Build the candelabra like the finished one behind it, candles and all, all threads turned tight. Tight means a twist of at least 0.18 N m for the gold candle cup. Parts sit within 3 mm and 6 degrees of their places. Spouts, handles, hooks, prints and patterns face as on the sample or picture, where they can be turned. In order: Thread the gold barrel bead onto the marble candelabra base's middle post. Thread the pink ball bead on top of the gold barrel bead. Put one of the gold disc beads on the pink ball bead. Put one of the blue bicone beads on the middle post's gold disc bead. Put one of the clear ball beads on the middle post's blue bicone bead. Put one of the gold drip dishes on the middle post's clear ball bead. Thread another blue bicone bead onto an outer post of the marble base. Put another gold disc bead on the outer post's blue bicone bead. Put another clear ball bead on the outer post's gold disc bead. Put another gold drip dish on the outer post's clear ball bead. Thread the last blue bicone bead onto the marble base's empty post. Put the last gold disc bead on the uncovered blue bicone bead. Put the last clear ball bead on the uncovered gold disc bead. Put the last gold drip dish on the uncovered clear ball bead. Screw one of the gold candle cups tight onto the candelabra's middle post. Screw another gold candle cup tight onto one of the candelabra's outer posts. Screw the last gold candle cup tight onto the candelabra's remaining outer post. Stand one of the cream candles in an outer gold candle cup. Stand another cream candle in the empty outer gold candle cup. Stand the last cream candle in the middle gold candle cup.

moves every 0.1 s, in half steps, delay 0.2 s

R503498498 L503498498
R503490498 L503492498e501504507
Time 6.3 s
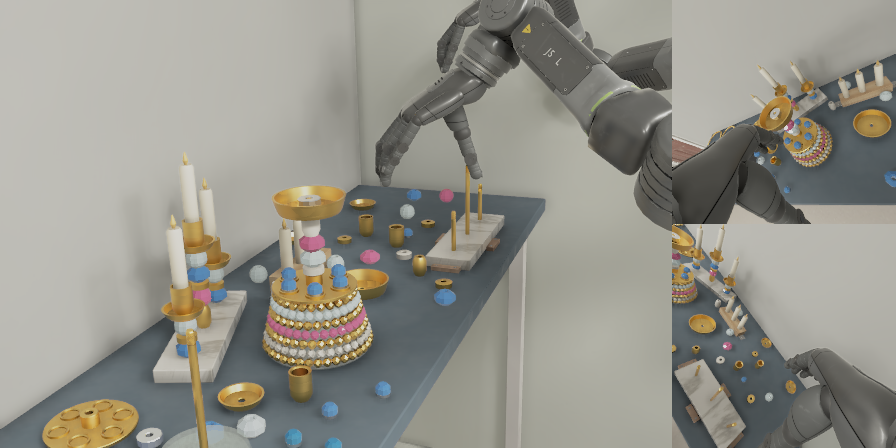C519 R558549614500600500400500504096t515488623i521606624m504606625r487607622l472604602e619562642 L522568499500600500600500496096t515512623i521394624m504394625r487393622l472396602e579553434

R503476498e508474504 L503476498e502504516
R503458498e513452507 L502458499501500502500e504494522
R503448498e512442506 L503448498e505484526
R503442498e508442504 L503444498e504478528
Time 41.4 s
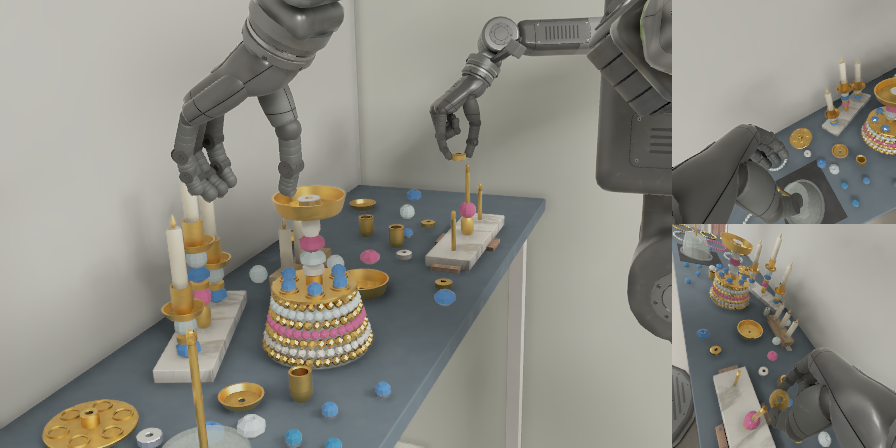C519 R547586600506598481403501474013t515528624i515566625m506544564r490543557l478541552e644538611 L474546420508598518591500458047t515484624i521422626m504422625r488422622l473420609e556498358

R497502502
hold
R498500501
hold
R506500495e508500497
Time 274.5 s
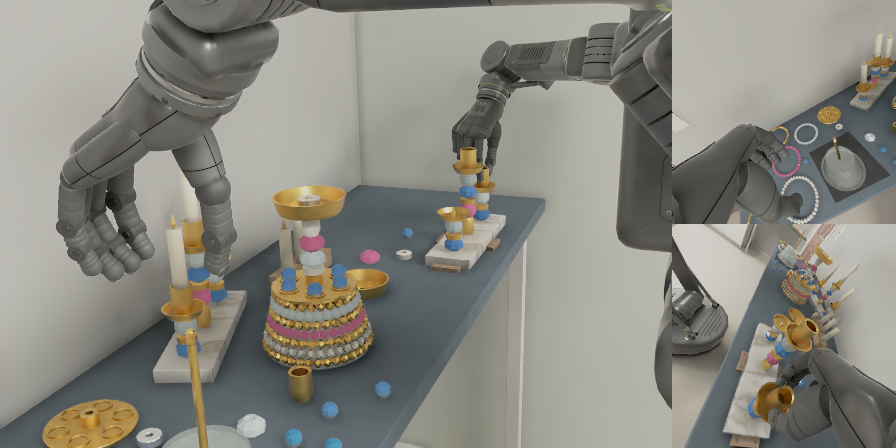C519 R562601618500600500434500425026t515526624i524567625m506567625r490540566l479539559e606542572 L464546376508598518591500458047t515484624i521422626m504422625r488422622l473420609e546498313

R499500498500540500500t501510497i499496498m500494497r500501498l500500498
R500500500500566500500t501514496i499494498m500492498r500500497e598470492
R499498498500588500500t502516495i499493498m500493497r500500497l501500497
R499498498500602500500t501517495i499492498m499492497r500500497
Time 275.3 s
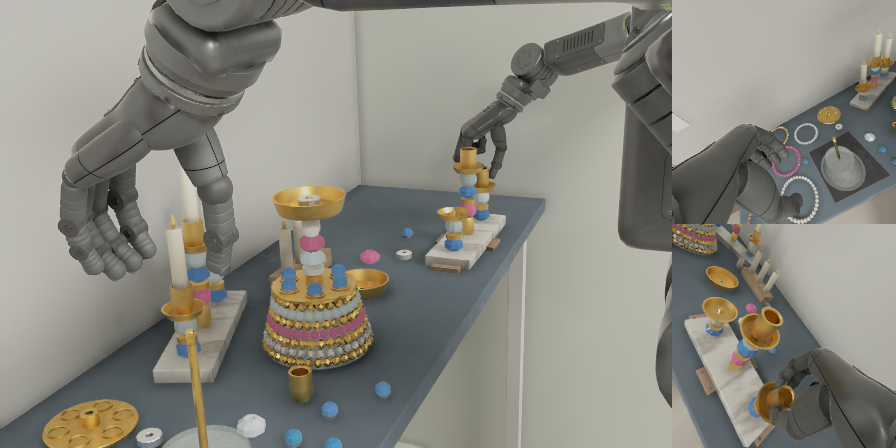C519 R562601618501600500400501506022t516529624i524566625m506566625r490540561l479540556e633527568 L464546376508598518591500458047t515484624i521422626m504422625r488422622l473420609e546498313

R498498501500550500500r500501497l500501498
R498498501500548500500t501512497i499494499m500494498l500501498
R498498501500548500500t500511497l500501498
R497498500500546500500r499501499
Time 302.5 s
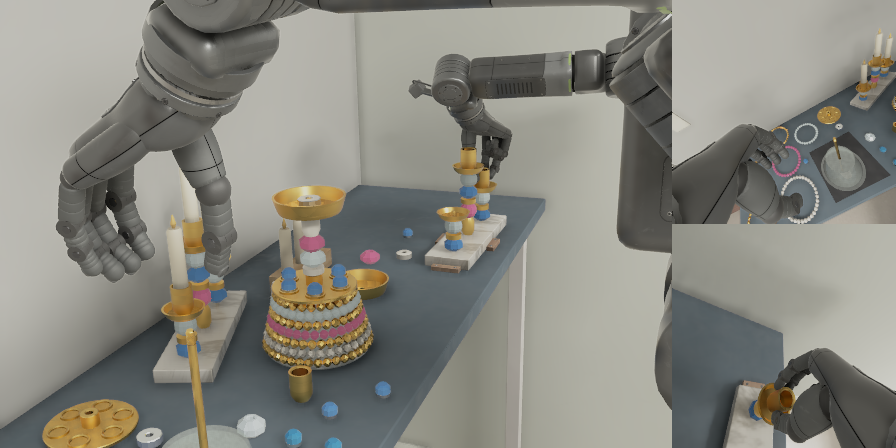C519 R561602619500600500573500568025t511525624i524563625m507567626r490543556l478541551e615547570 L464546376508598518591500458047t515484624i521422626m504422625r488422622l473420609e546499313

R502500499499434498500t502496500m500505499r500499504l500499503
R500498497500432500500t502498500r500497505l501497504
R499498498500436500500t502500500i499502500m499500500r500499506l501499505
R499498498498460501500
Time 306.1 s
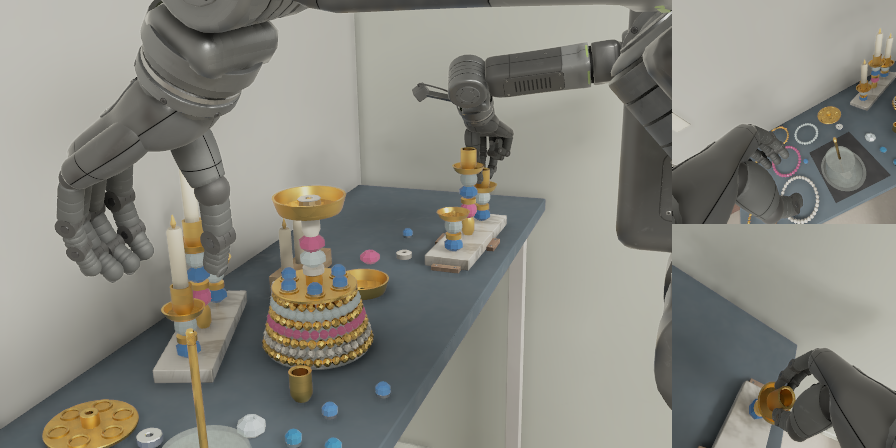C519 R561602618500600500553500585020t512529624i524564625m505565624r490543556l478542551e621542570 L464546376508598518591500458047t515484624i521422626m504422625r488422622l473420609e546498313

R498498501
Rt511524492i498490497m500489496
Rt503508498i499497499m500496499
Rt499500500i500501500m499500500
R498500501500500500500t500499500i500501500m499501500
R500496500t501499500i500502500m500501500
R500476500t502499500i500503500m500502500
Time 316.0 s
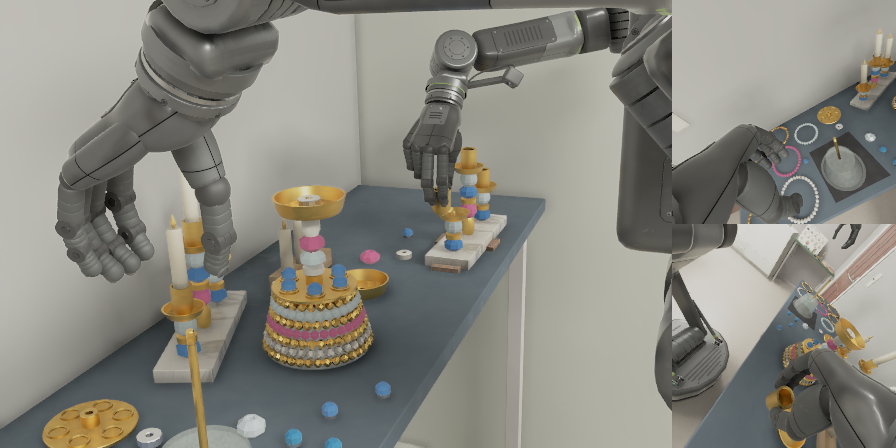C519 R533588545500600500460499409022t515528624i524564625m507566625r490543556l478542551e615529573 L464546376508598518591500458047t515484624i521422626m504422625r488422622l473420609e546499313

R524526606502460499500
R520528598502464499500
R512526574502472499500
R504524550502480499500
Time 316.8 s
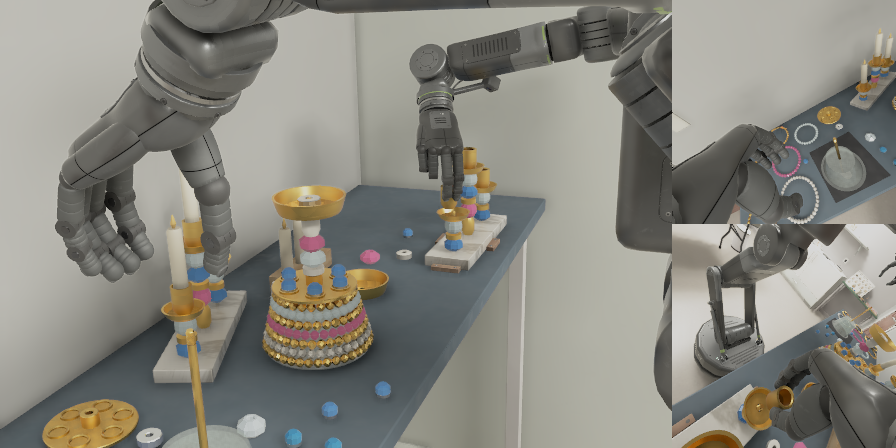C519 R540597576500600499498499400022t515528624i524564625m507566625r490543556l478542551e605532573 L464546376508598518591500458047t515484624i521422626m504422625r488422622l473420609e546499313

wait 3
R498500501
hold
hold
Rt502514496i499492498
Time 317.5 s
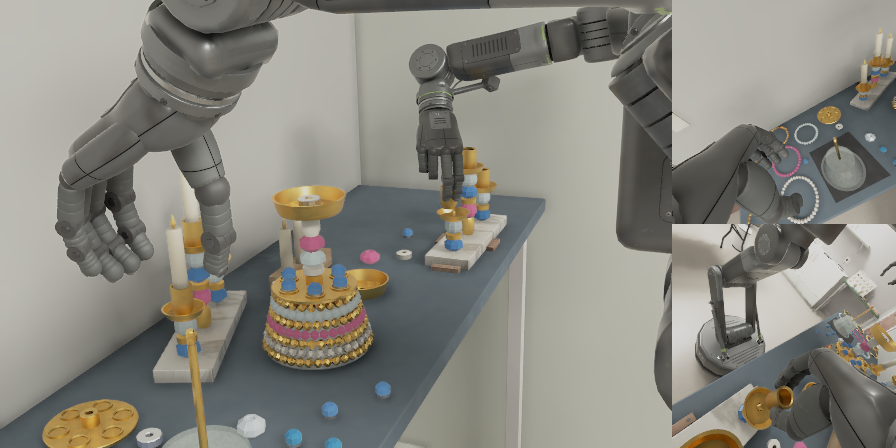C519 R540597576500600500498500400022t515528624i524564625m507566625r490543556l478542551e604532573 L464546376508598518591500458047t515484624i521422626m504422625r488422622l473420609e546499313

hold
R508500507
R515504513500498500500
R514506515
R506508508
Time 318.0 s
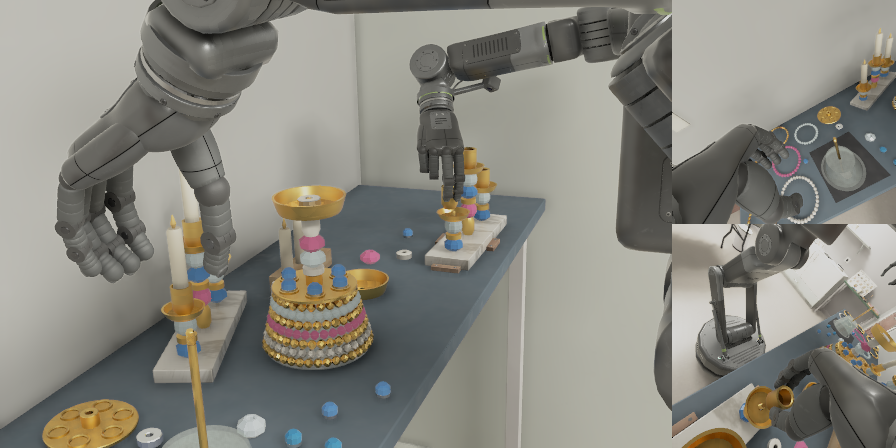C519 R541597577500600500499500400022t515528624i524564625m507566625r490543556l478542551e605532573 L464546376508598518591500458047t515484624i521422626m504422625r488422622l473420609e546499313

R501510502
R499510498
hold
hold
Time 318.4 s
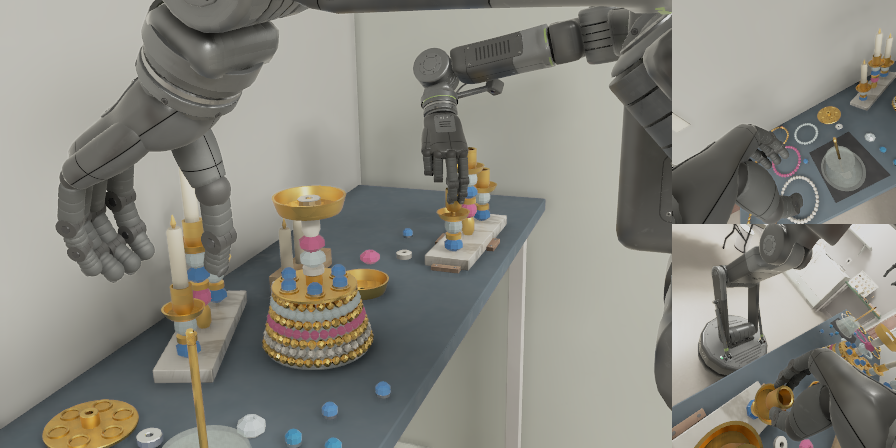C519 R542599578500600500499500400022t515528624i524564625m507566625r490543556l478542551e605532573 L464546376508598518591500458047t515484624i521422626m504422625r488422622l473420609e546499313

hold
R498500501
R498502501
R500504500
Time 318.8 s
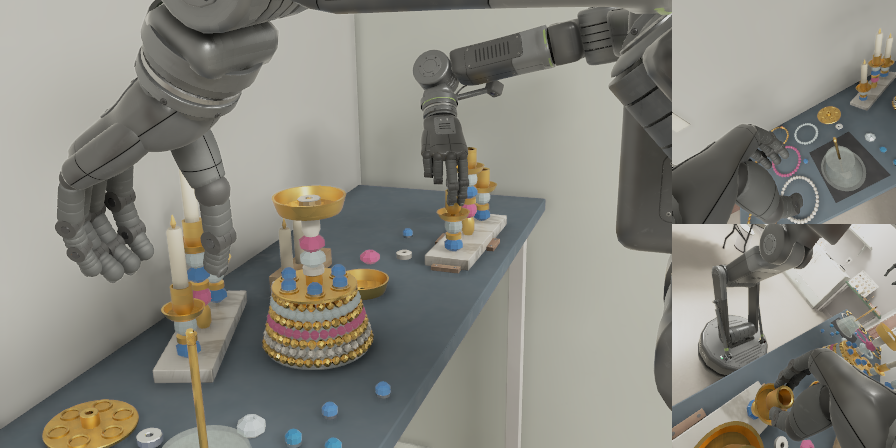C519 R542600578500600500499500400022t515528624i524564625m507566625r490543556l478542551e605533573 L464546376508598518591500458047t515484624i521422626m504422625r488422622l473420609e546499313

R500506500
hold
R500498500
hold
hold
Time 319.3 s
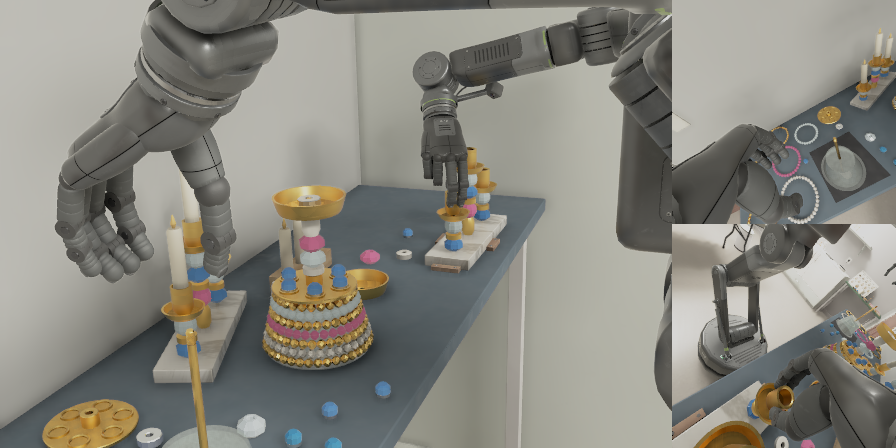C519 R542600578500600500499500400022t515528624i524564625m507566625r490543556l478542551e605533573 L464546376508598518591500458047t515484624i521422626m504422625r488422622l473420609e546499313

hold
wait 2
R500500500500524500500
R500500500500552500500t503519494i498490497m499492497
R501500502501580502500t503520494i498489497m499491497
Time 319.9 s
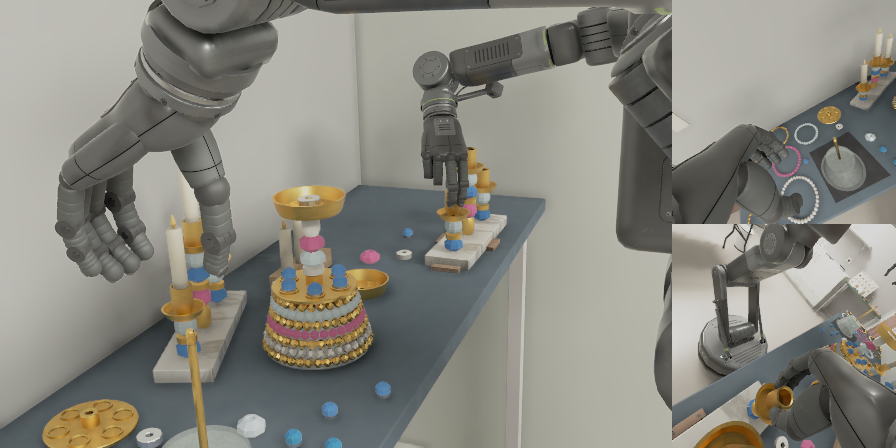C519 R542600578500600500499500400022t515528624i524564625m507566625r490543556l478542551e605533573 L464546376508598518591500458047t515484624i521422626m504422625r488422622l473420609e546499313

R500500500501596502500t503521494
R500500500500606500500i498488496m500491497
R500500500500606500500
R498500501500598500500
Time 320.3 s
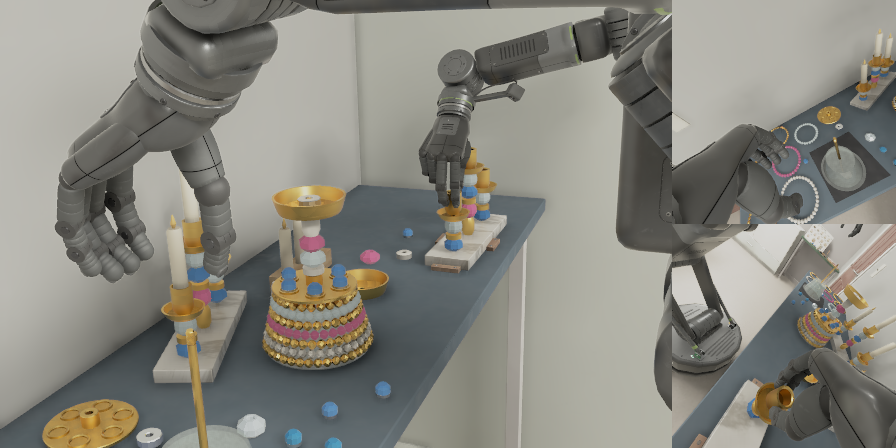C519 R542600578500600501450501413021t516529624i524564626m506565625r490543556l478542551e618531572 L464546376508598518591500458047t515484624i521422626m504422625r488422622l473420609e546499313

R498500501501586502500
R500500503501578502500
R498502501500570500500
R498502501500564500500
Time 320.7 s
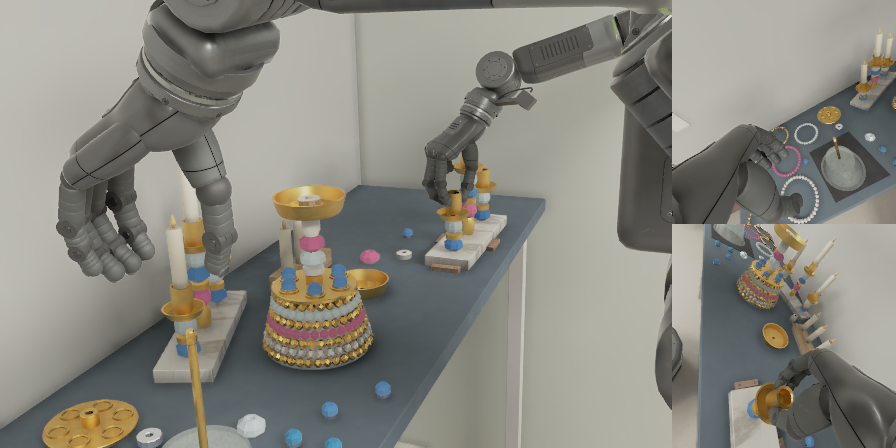C519 R542600578501600500406501465021t516529624i524564625m506565625r490543556l478542551e633526569 L464546376508598518591500458047t515484624i521422626m504422625r488422622l473420609e546499313

R498500501500562500500
R498500501500562500500
R498500501500564500500t501520493
R498500501500564500500
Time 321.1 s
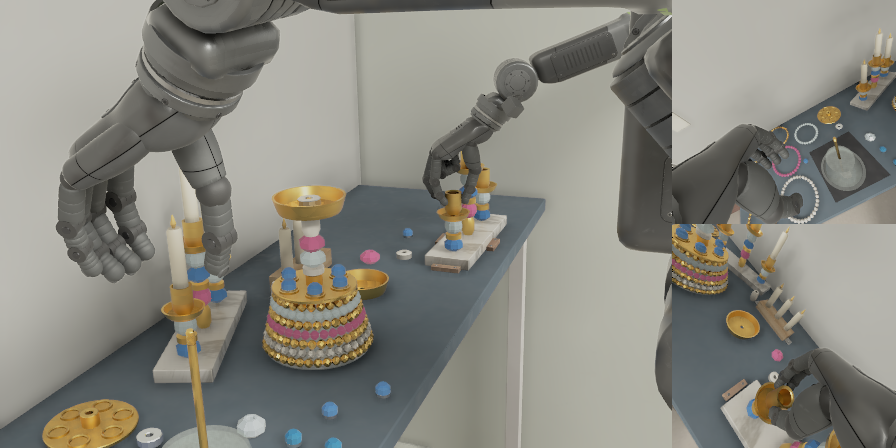C519 R542600577500600500401500512021t516529624i524564625m506565625r490543556l478542551e637524567 L464546376508598518591500458047t515484624i521422626m504422625r488422622l473420609e546499313

R497500502500552500500
R498500504500530500500
hold
hold
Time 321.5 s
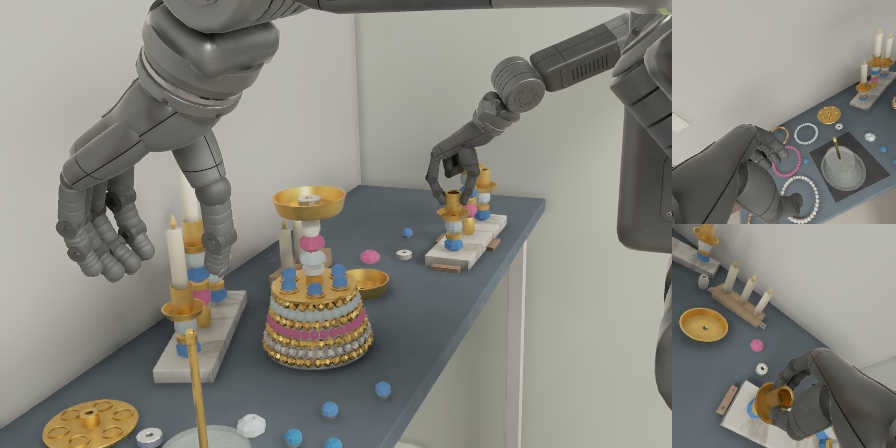C519 R542600577500600500414500552021t515529624i524564625m506565625r490543556l478542551e637525567 L464546376508598518591500458047t515484624i521422626m504422625r488422622l473420609e546499313

R500500503500498500500t501517495i498490497m500493497
R500500503500492500500t500506499i499496499m500497499
R500500503500472500500t500499500i500501500m500501500
R498502501499452498500t500499500i500501500m500501500
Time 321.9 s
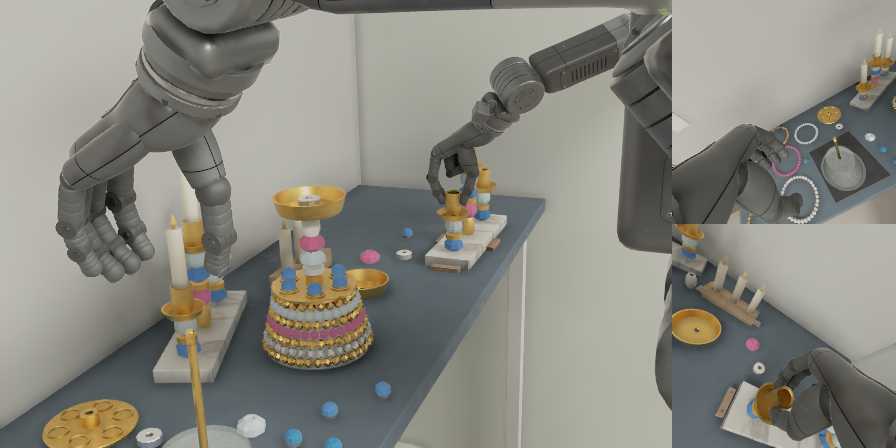C519 R542600577500600500417500555021t515528624i524564625m506565625r490543556l478542551e636525567 L464546376508598518591500458047t515484624i521422626m504422625r488422622l473420609e546499313

R500502503499442498500t500499500i500502500m500502500
R500500503500438500500t500498500i500502500m500502500
R500500503500438500500t499495500i500505500m500505500r500500501l500500501
R498500501500438500500i500506500m500505500r500500503l500498504
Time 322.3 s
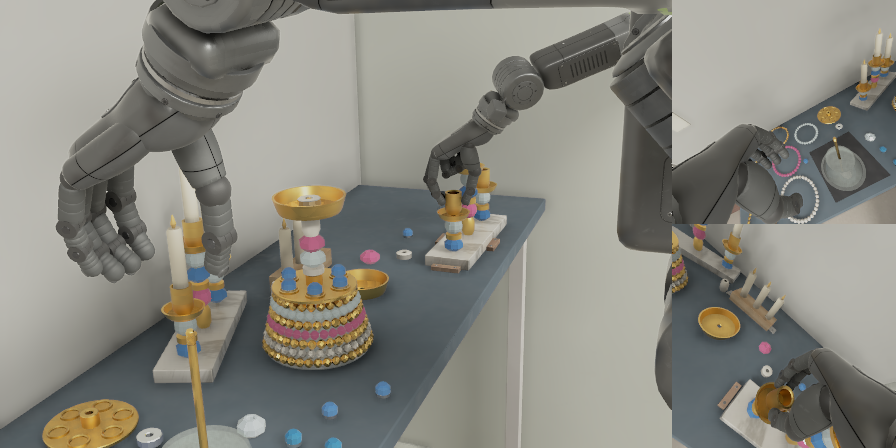C519 R542600577501600500404501529025t516527624i524566626m506567625r490543556l478542551e637524567 L464546376508598518591500458047t515484624i521422626m504422625r488422622l473420609e546499313

R497500500500434500500m500503500r500499504l501497504
R496500501498430501500i500501500r500498507l500499504
R496498501498424501500l500500502
R497498500500412500500r500501503l500500502e445518520
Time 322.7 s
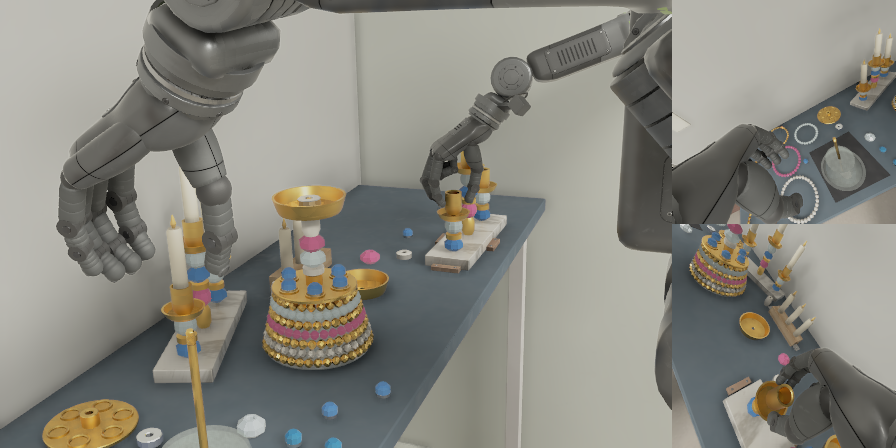C519 R542600578501600500401501485035t515522624i524573626m506572625r490542559l478540554e635525568 L464546376508598518591500458047t515484624i521422626m504422625r488422622l473420609e546499313

R497498500500396500500r500500502
R496498501500388500500l501500502
R497502500500388500500e401526516
R498500501500388500500r500499501l500500502
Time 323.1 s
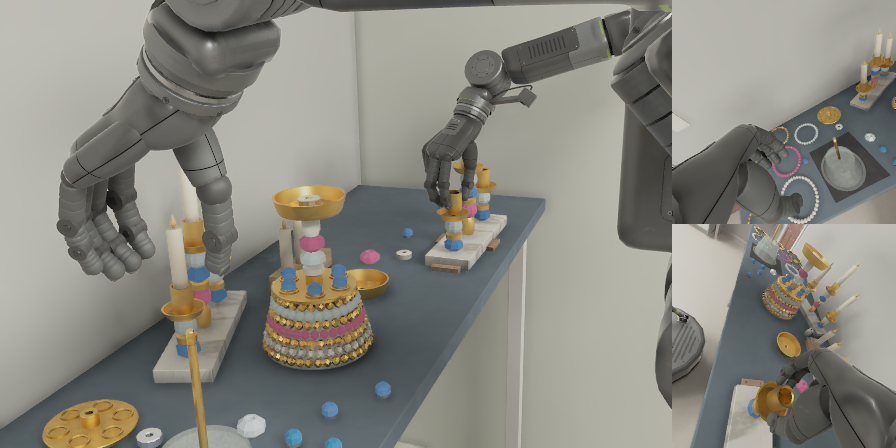C519 R542600578500600500428500430036t515522624i524572626m506572625r490541564l478540557e624529571 L464546376508598518591501458047t515484624i521422626m504422625r488422622l473420609e546498313

R498498501500388500500
R500500500502386499500e406510499
R500500500502386499500l501500501
R501500502503388498500
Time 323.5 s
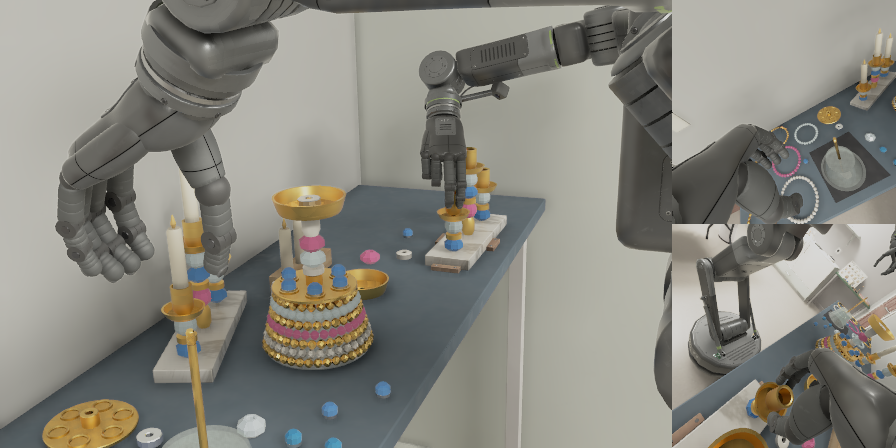C519 R542600578499600499500499400036t515522624i524572626m506572625r490540566l478539559e605534573 L464546376508598518591500458047t515484624i521422626m504422625r488422622l473420609e546498313

R501502502503398498500e448496495
R498500501502436499500
hold
R501500502
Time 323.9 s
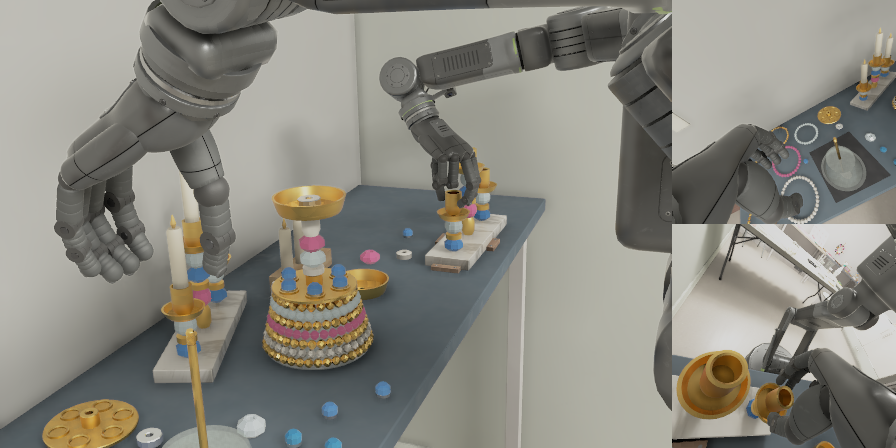C519 R542600578499600499571500429036t515522624i524572626m506572625r490540566l479539560e591534572 L464546376508598518591500458047t515484624i521422626m504422625r488422622l473420609e546499313

R501502502502500499500
hold
Rt500503500i499496500m500497500
R502500499500502500500t500505500i499494500m500495500
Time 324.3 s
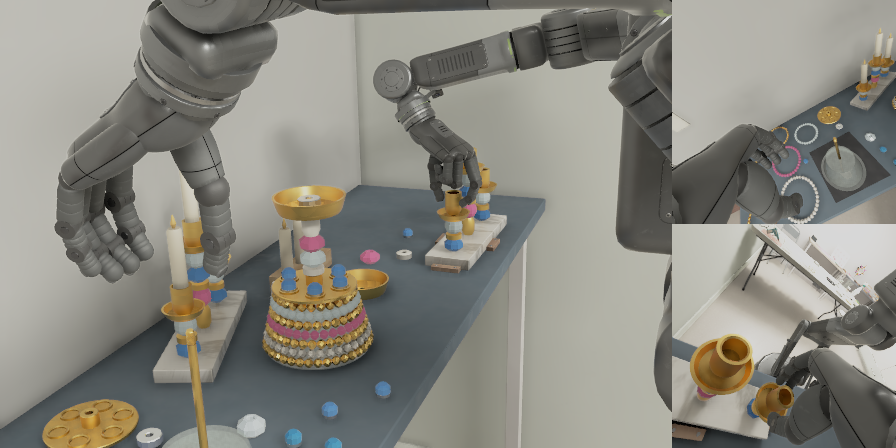C519 R542600578500600500578500437036t515522624i524572626m506572625r490540566l479539560e590533572 L464546376508598518591500458047t515484624i521422626m504422625r488422622l473420609e546499313

R503500500500506500500i500494500m500495500
R503498500500506500500t500504500i500495500m500495500
R501498502500510500500t500504500m500496500
R501498502500530500500t500501500m500499500
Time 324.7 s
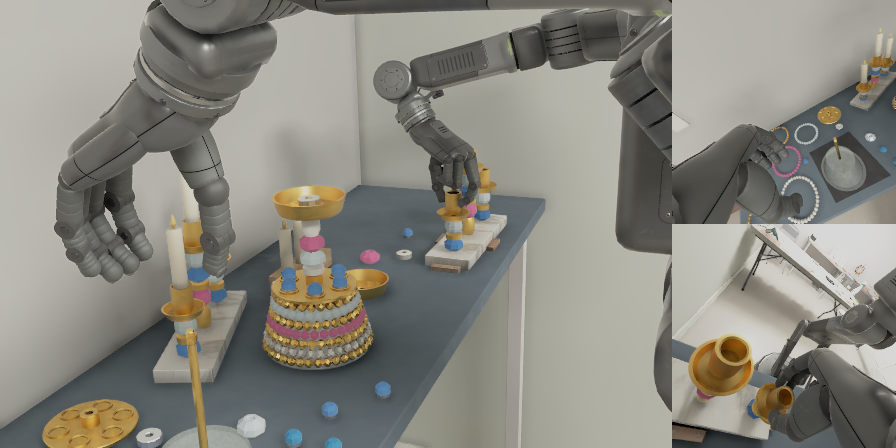C519 R542600578500600500577500436027t515526624i523567626m506568625r490540566l479539560e590534572 L464546376508598518591500458047t515484624i521422626m504422625r488422622l473420609e546499313

R501500502500554500500t501509498i499495498m500496498r500500499l500500499
R500500500500580500500t502517495i499491497m500492496r500500497l500500497
R500500500500598500500t503521494i499490497m500490496
R500498500501606502500r500500497l501500497e575492505
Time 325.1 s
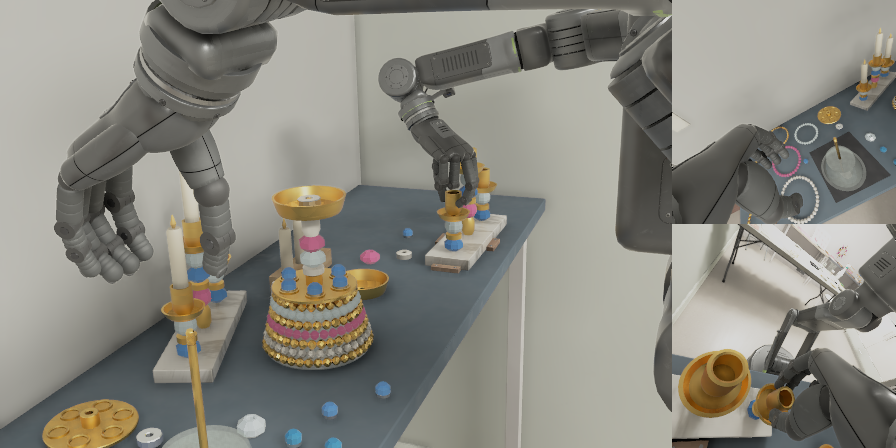C519 R542600578500600500562500421024t514527624i524565626m506566626r490540566l479539559e593534572 L464546376508598518591500458047t515484624i521422626m504422625r488422622l473420609e546499313

R500498500501610502500t502520493i498489497m499489496r500500497
R500500500500608503500t502520494r500500497l501500498
R500500500498610501500r500500497l500500498
R500498500500608500500
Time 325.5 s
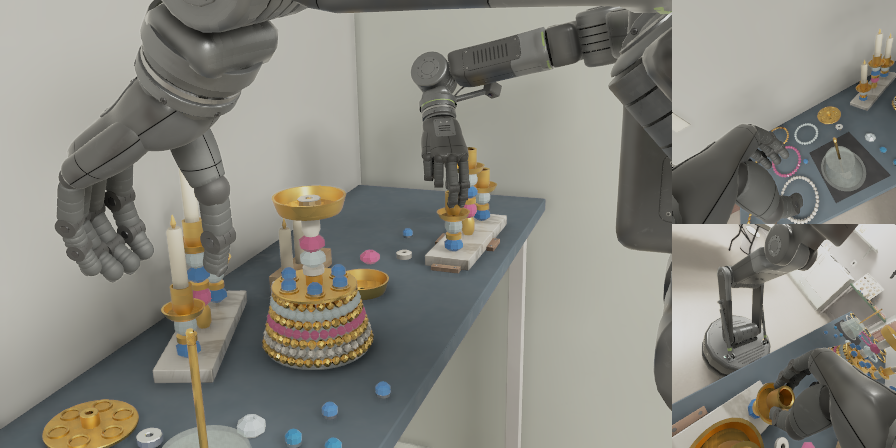C519 R542600578501600501493501400021t515529624i524564625m506566625r490540562l479540556e607533573 L464546376508598518591500458047t515484624i521422626m504422625r488422622l473420609e546499313

R498500501501608502500r500501497l500500498
R500500503501598502500
R500500503501592502500
R500500503501582502500r499501499l500501499
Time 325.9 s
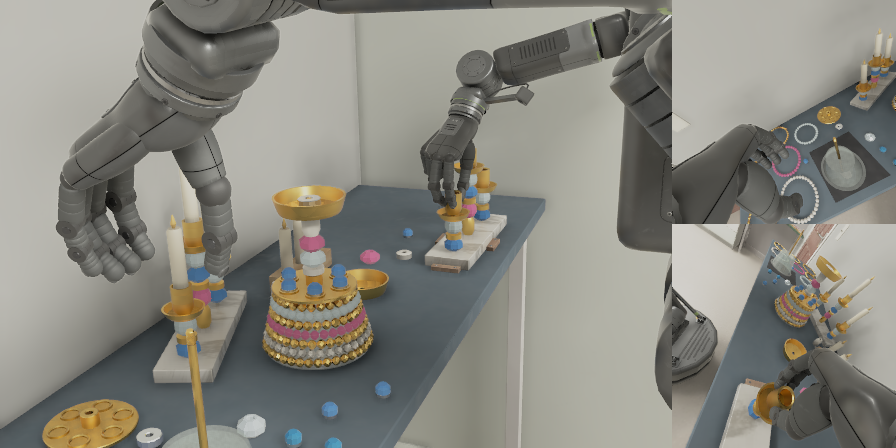C519 R542600578501600500425501434021t515529624i524564625m506566625r490540559l479540553e626529571 L464546376508598518591500458047t515484624i521422626m504422625r488422622l473420609e546499313

R500500503503570500500
R500500503502564499500t501518494r500501499l500501499
R500500503500560500500
R500500503500560500500
